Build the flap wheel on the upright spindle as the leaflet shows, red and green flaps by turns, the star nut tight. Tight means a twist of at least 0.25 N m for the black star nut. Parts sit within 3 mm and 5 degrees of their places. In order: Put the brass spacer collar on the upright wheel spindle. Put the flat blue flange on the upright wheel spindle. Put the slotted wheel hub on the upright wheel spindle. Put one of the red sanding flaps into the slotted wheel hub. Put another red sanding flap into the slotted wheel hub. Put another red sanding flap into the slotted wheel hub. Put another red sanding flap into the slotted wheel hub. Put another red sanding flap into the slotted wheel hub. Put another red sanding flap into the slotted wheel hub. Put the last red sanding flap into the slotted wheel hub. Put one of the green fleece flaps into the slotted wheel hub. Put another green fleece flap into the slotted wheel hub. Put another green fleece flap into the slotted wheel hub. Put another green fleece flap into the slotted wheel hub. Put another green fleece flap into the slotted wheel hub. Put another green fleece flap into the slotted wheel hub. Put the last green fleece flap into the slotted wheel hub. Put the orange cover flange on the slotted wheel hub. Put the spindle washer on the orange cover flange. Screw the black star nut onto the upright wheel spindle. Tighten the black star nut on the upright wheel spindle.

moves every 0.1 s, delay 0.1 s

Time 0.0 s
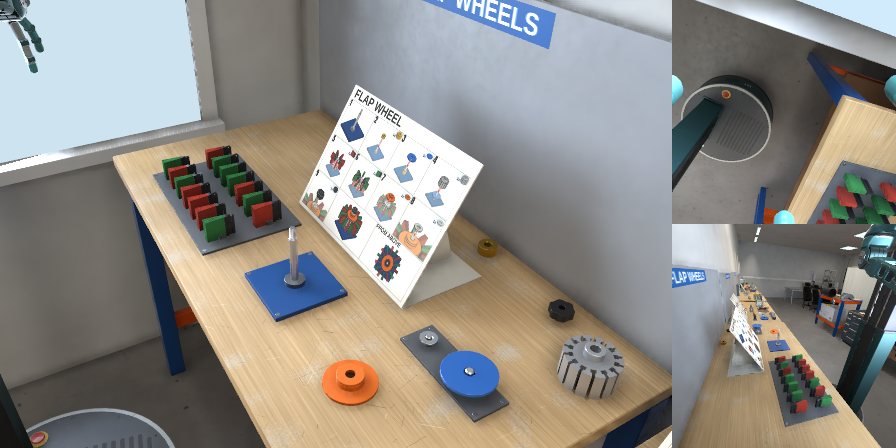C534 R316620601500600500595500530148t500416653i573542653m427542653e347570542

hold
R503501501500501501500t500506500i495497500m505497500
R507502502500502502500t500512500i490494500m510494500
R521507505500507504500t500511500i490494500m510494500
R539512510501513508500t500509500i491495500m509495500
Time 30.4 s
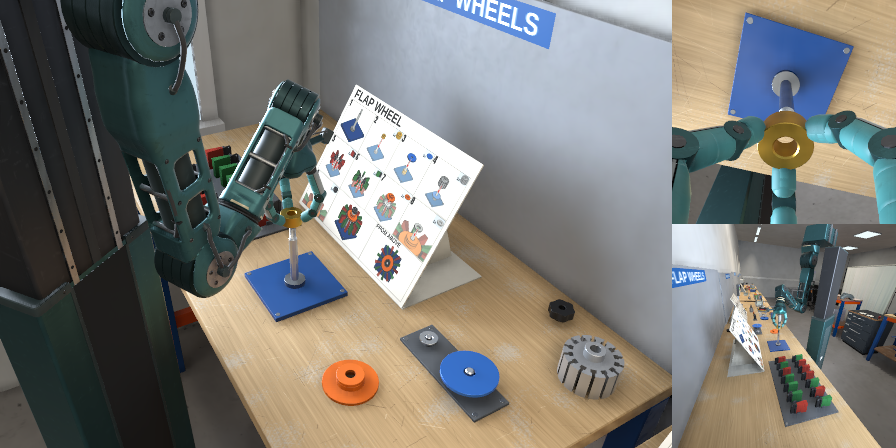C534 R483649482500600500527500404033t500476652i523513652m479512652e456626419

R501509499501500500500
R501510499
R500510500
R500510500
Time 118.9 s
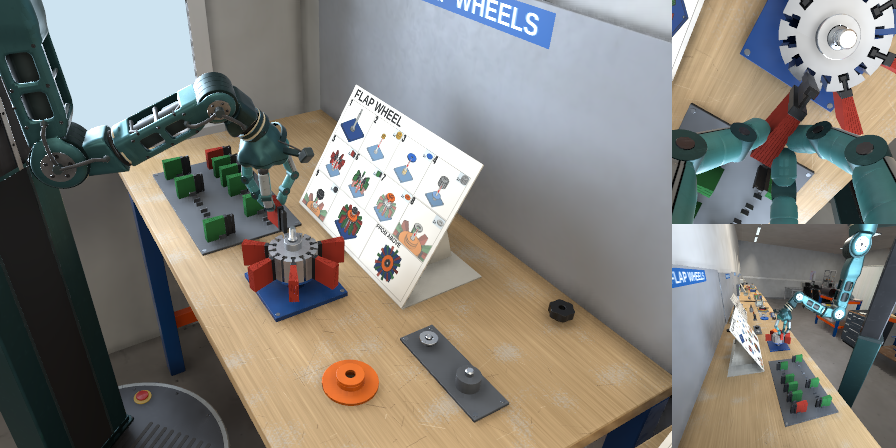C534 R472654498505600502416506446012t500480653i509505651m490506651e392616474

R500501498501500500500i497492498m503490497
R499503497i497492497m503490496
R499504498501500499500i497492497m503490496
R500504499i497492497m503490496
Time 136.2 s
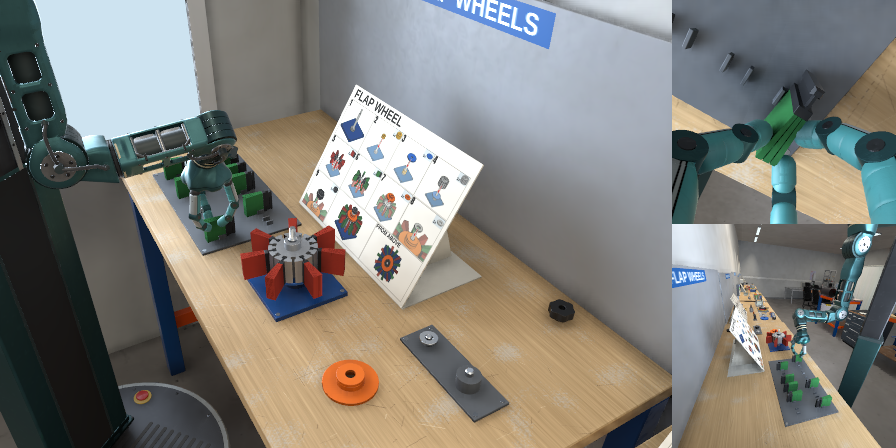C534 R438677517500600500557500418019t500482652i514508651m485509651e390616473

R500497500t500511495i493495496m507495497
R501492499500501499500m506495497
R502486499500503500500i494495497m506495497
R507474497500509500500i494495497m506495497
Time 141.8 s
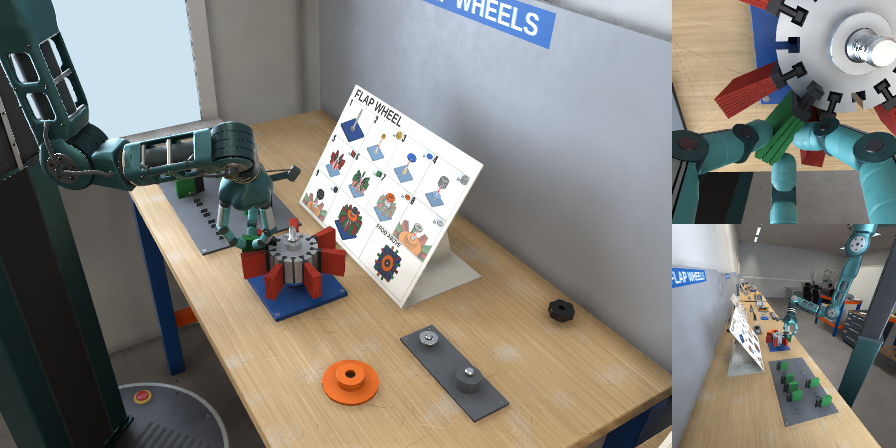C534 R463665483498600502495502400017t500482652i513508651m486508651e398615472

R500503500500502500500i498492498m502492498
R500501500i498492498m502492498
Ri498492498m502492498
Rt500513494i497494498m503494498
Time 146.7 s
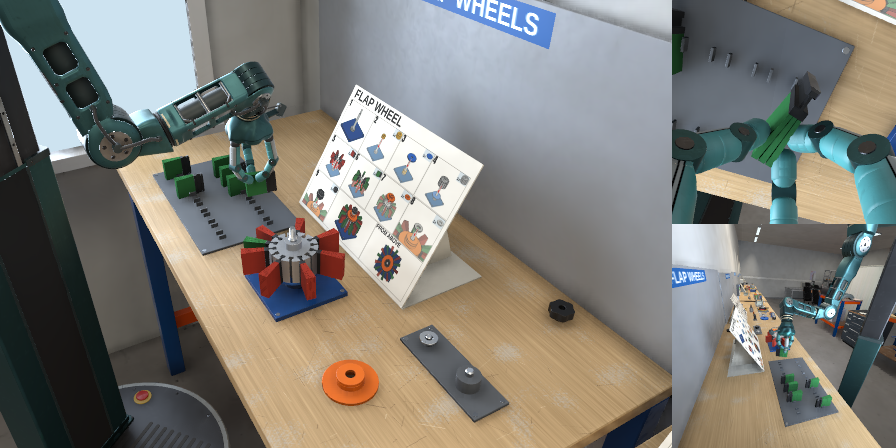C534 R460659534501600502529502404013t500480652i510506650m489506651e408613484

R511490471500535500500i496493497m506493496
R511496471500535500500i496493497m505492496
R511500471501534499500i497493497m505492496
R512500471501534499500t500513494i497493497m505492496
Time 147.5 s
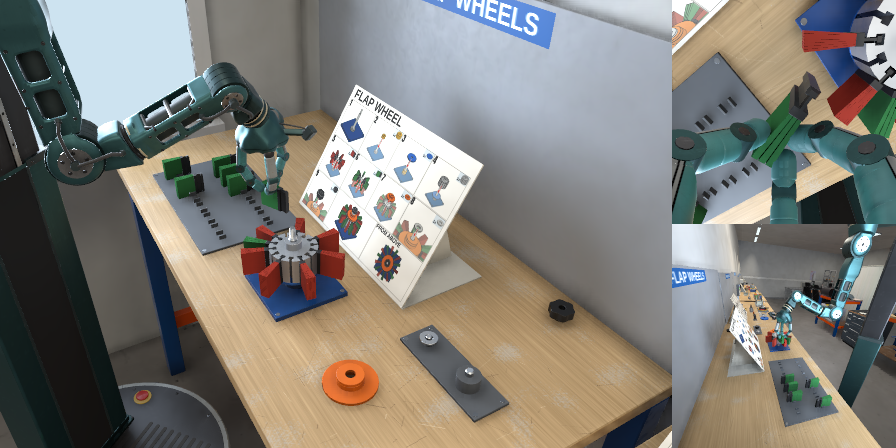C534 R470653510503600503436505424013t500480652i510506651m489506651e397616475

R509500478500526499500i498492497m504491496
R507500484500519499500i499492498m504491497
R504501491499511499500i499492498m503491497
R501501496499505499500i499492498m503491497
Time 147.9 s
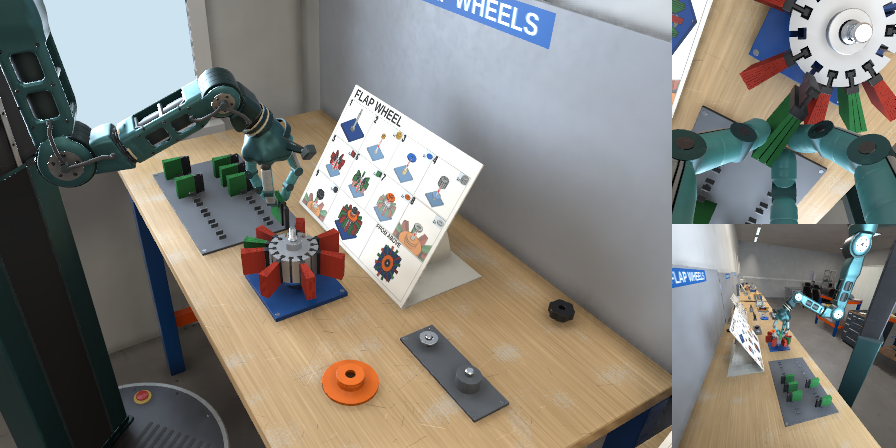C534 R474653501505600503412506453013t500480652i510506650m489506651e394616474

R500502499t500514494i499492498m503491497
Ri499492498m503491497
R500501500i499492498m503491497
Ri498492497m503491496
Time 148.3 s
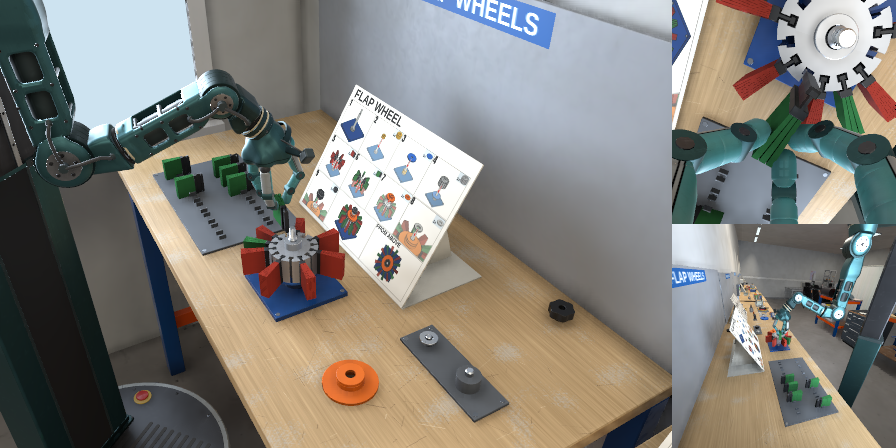C534 R474654500506600502410506458013t500480652i510506651m489506651e394616474

Ri498492497m503491496
Ri498492497m503491496
Ri499492498m503491497
R500501500501500501500i499492498m503491497
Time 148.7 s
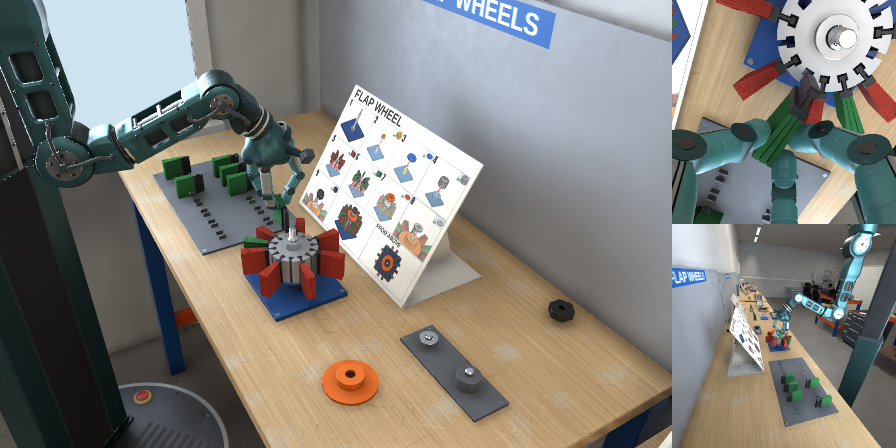C534 R474654500506600502410506457013t500480652i510506651m489506650e394616474

R500502499i499492498m503491497
R501504499i499492498m503491497
R500505499i499492498m503491497
R500504500i499492498m503491497
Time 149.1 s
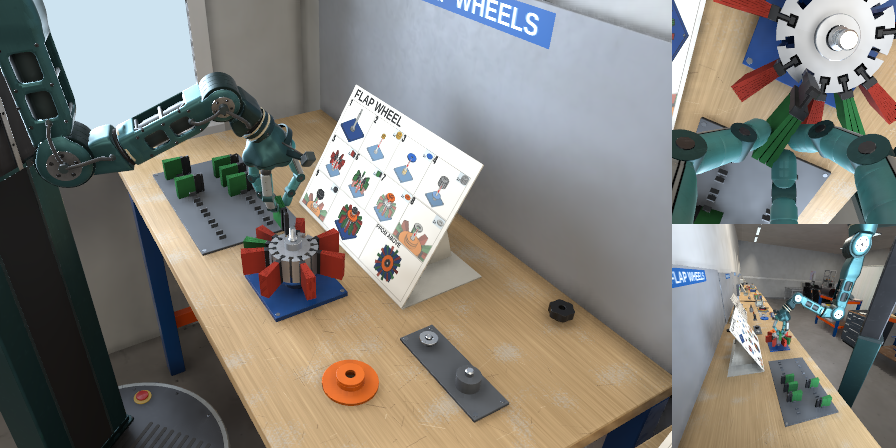C534 R474655499505600503410506457013t500480652i510506651m489506651e394616474

R500504500i499492498m503491497
R500504500t500514493i499492497m503491497
R500504500i498492497m503491497
Ri499492498m503491497
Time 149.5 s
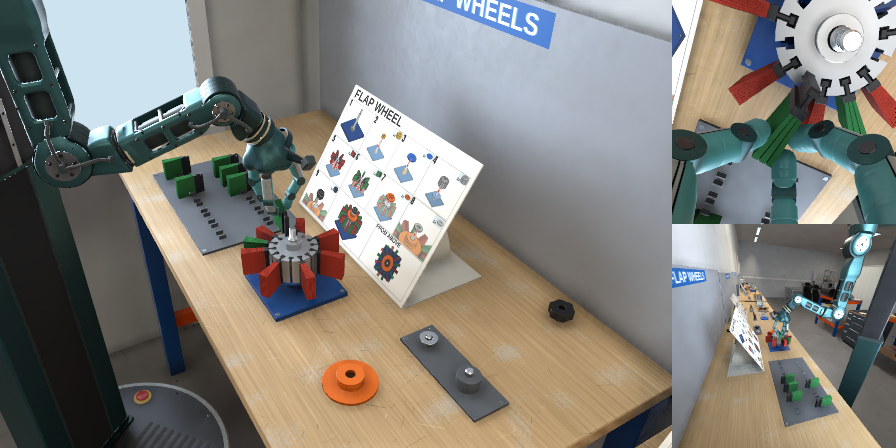C534 R474657499505600503410506457013t500480652i510506651m489506651e393616474

R500501500i499492498m503491497
Ri499492498m503491497
Ri498492498m503491497
Ri498492498m503491497
R500502500501500500500i498492498m503491497
R500504500501500501500i499492497m503491496
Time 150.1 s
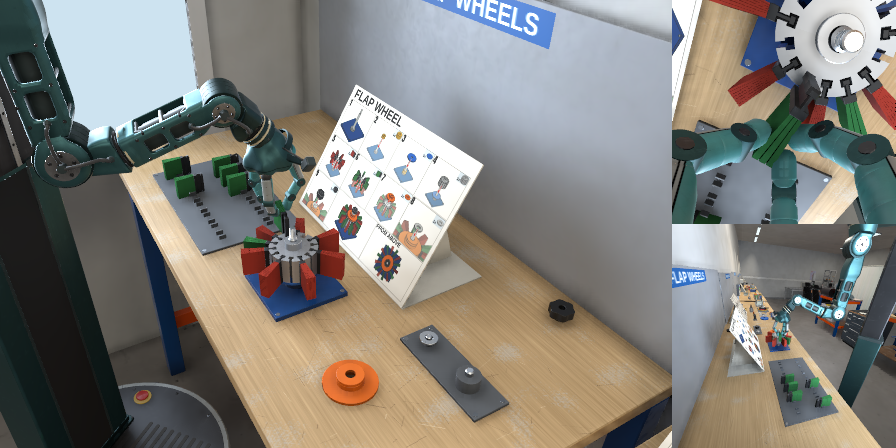C534 R474657499505600503410506457013t500480652i510506651m489506651e393616474

R499508499i499492497m503491496
R499510499500499500500i499492498m503491497
R496512498500494500500i499492498m503491497
R493512496500487500500i499492498m503491497
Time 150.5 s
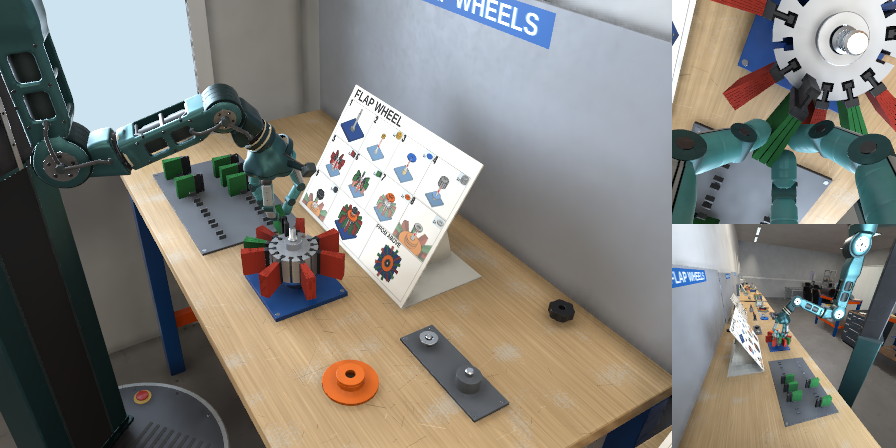C534 R474660499504600503410505457013t500480652i510506650m489506651e393616474

R488509491500479500500i499492498m503491497
R484506487500472500500i499492498m503491497
R484503483500467500500i499492498m503491497
R485502481500465500500i499492498m503491497
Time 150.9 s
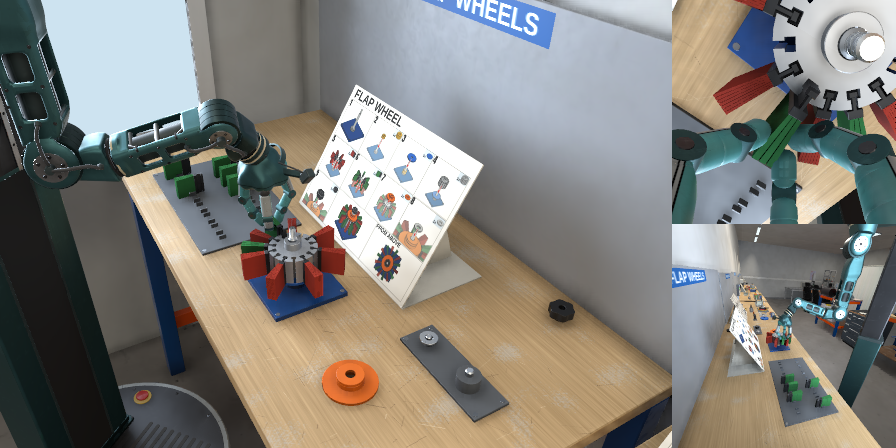C534 R470664496503600504425505434013t500480652i510506651m489506651e390616473

R488500479500465500500i499492498m503491497
R491500478500466501500i499492498m503491497
R494500479500469501500i499492498m503491497
R497500482500474500500i499492498m503491497
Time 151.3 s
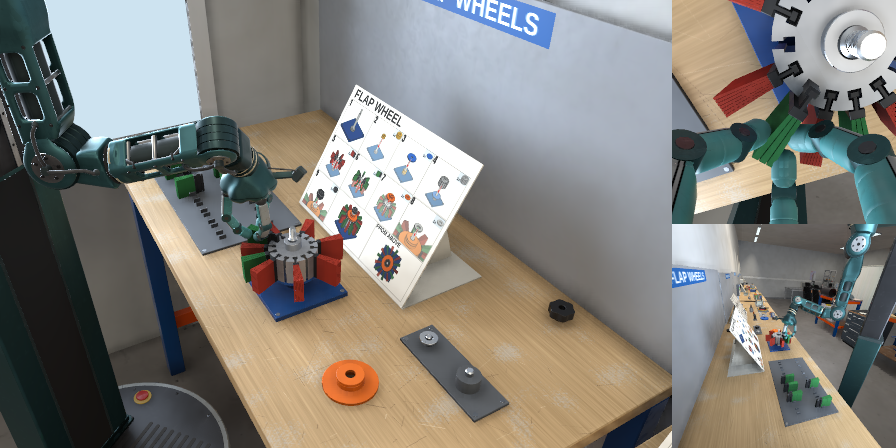C534 R464664488501600506466506406013t500480652i510506651m489506651e392616473

R499501488500482500500i499492498m503491497
R499503494499491501500i499492498m503491497
R500506499499499501500i499492498m503491497
R500508501500503501500i499492498m503491497
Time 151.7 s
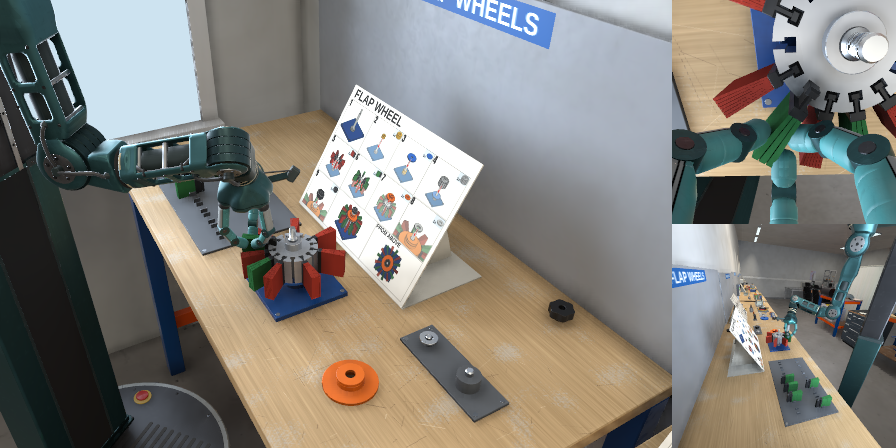C534 R464665482500600506493506400013t500480652i510506651m489506651e398615472

R500506501i499492498m503490497
Ri499492498m503491497
Ri499492498m503491497
Ri499492497m503491496
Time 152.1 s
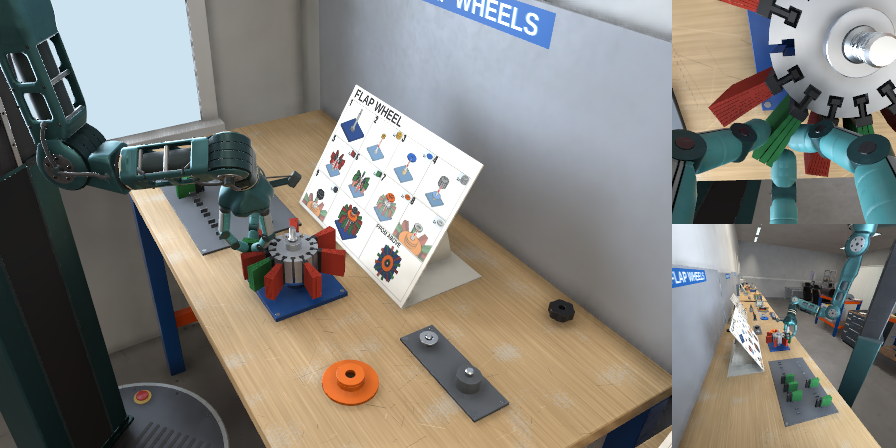C534 R464667483499600506490506401013t500480652i510506651m489506651e398615472

Rt500511495i498495498m503494497
R500500501t500504498i500498499m501498499
R500500502t500499500i501500500m499500500
R500500502t500499500i501501500m499501500
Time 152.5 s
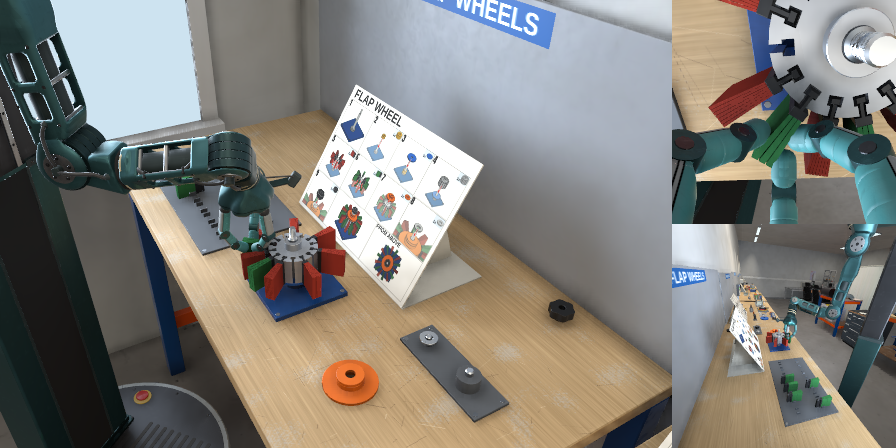C534 R464667483499600506490506401014t500480652i510506650m489506651e397615472

R500499502t500499499i502501500m498501500
R500494502t500499499i503502500m497502500
R500489503t500495500i508504501m493504501
R498483511499497499500t500491500i513508501m490506501
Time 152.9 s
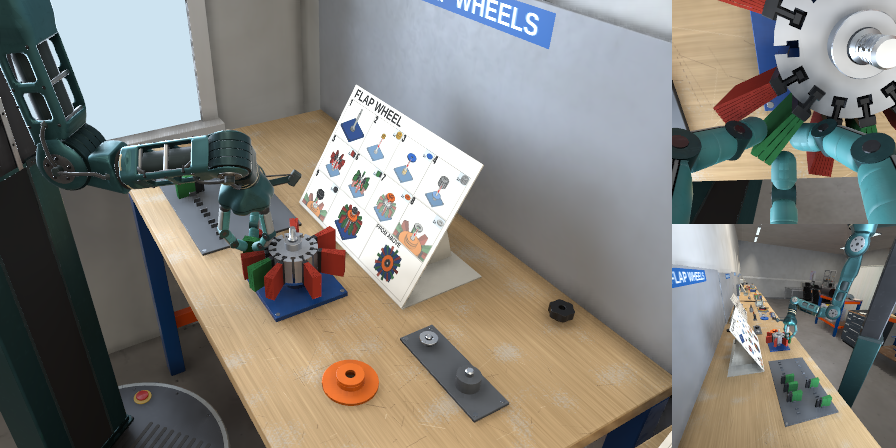C534 R463666484499600506490506401019t500477652i513507651m487508651e397616472

R495481522499494500500t500493500i513508501m491505501
R491487538499491500500t500498500i507504501
R489495551499488500500t500502501i501501501m497502501
R486500560499485500500
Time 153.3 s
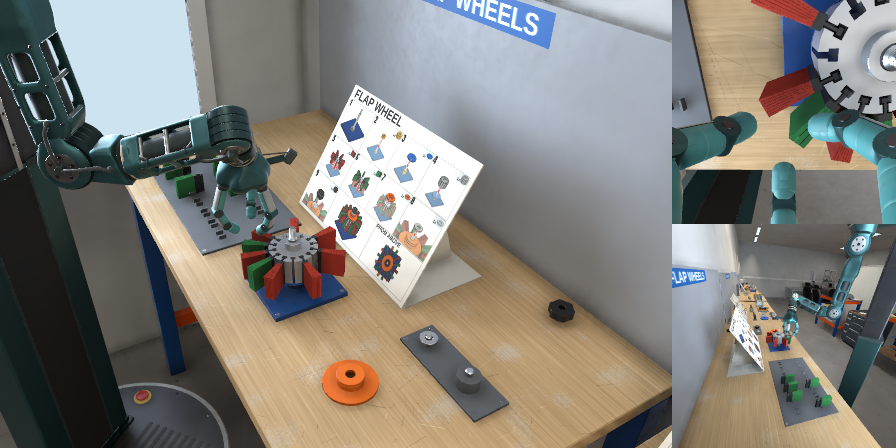C534 R462659492499600505498504400041t500469652i526515652m477513652e397616473

R486500562500484500500t500501500
R486500563500484499500
R486500563500485499500
R485500563500485500500
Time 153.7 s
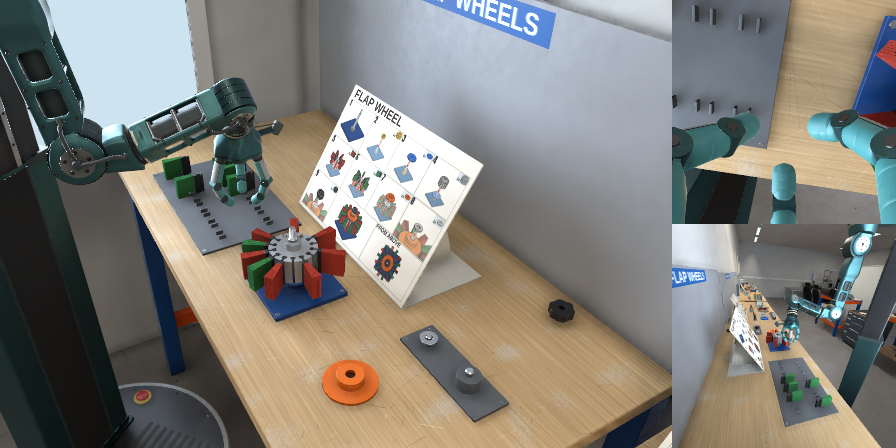C534 R455659517499600502520502402040t500471653i525514653m476514653e399615476

R485501563500485500500
R486505564500484499500
R486512562500485499500
R488523555500486499500
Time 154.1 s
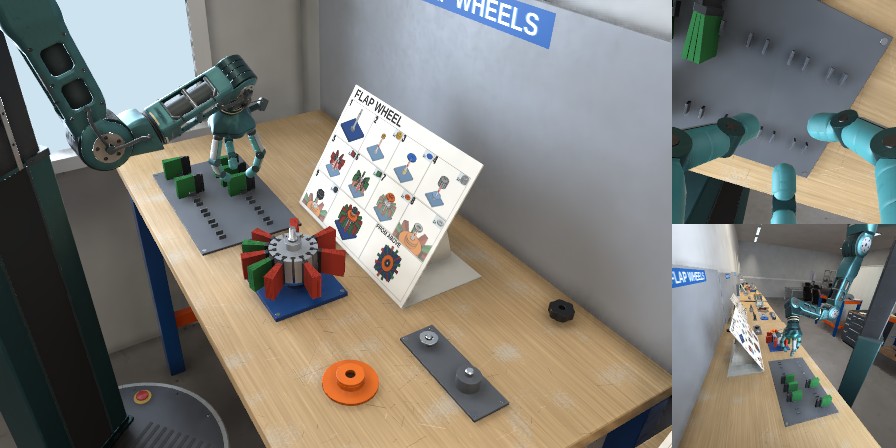C534 R449660543500600500541500409040t500471652i524514653m476514653e405613486

R490530546501488500500
R493528530501492500500
R497520516
R499511505
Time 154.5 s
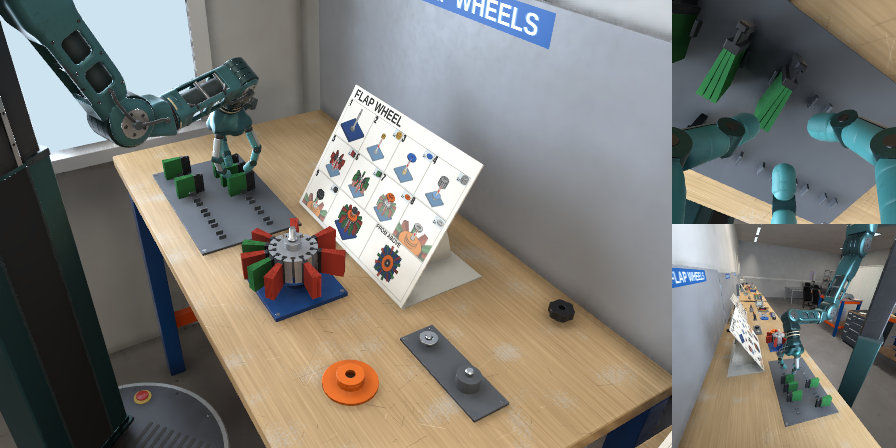C534 R444670562500600499555499417040t500471652i524514653m476514653e410610498

R500503501
hold
hold
R501505500500499500500t500503500i497499500m503498500
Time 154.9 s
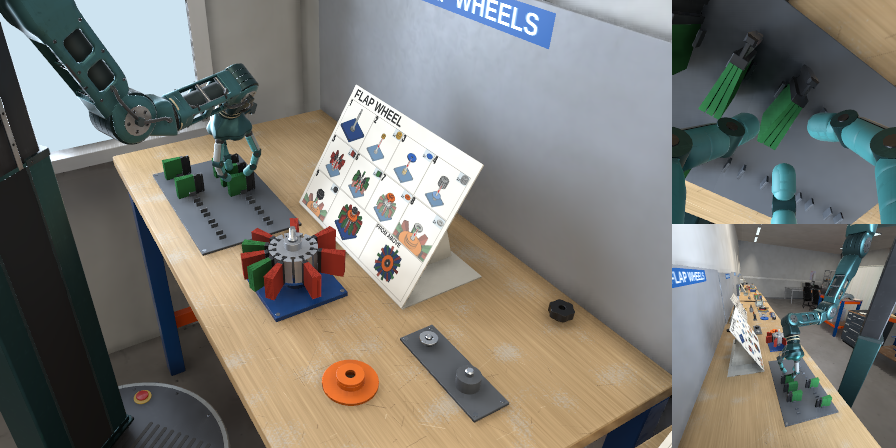C534 R443673563501600500556500417040t500471652i524514653m476514653e411609499

R501509500500498500500t500505500i496497500m505497500
R501510500t500505500i496497500
R501508499t500505500i495497500m505497500
R500506499t500505500i495497500m505497500
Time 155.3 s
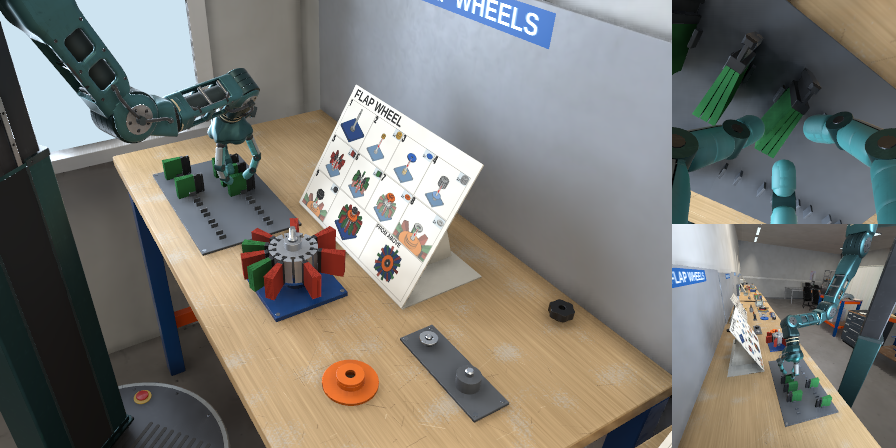C534 R444676564500600500557500418032t500476652i521512653m480512653e411609499

R500504500t500505500i495497500m505497500
Rt500505500i495497500m505497500
Rt500499500i495497500m503499500
Rt500499499i495497499m500500499
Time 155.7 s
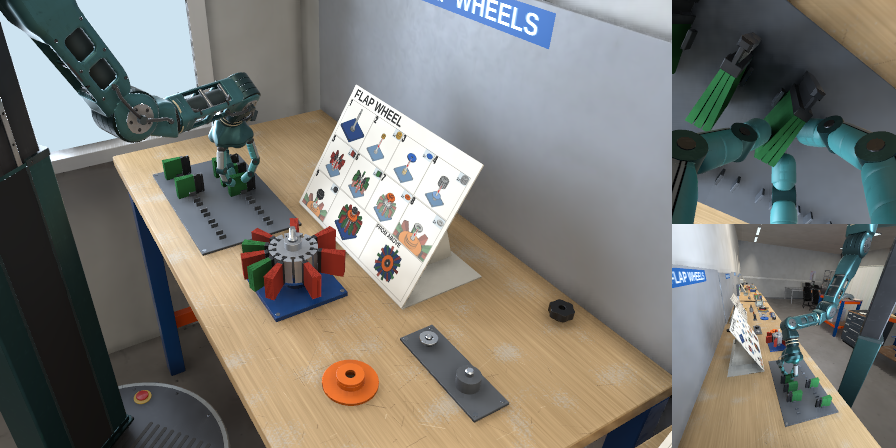C534 R444678564501600500557500418021t500480653i516509653m484509653e412609499

Rt500500499i494497499
Rt500505498i497498498m504497498
Rt500509497i493496496m510494496
R500498500t500513495i489494493m514492493
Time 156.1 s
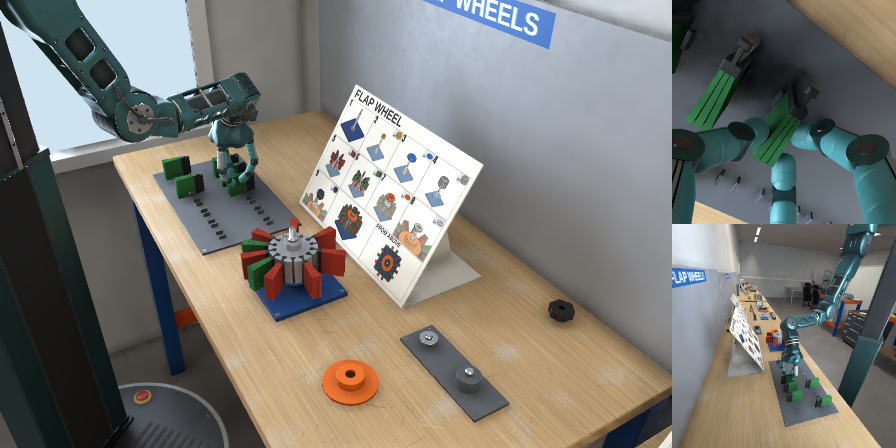C534 R444678564501600500557500418018t500479653i512507653m485509652e412609499

R500496499t500513494i489493493
R500492498500501500500i491494494
R502487496500503500500t500512495i492494495m509494495
R506474487500509500500i493494496m508494495
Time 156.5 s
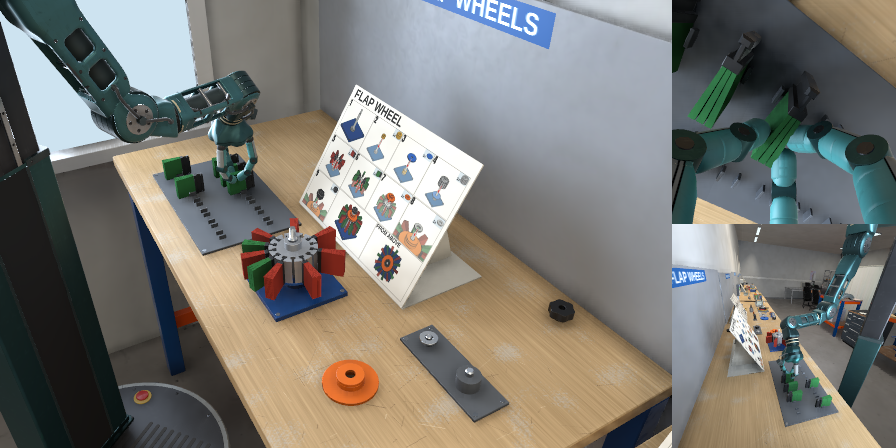C534 R444676563500600500557500418012t500480652i509505651m490506651e411609499

R510461476501517501500t500513495i493494496m508494495
R515455463501525501500i494494496m508494495
R518457454501532501500i494494496m507493495
R520469449501536500500i495493496m507493496
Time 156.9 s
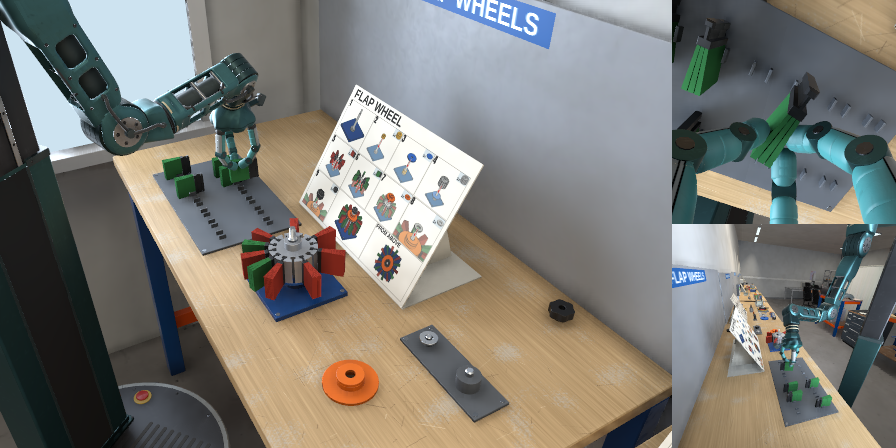C534 R448662554500600501537501407012t500479653i509505651m490506651e408612491

R520482449501536500500i495493496m507493496
R521493449500536500500i495493496m507492496
R521498449500537500500i495492496m506492495
R521500449500537500500t500514494i496492496m506492495
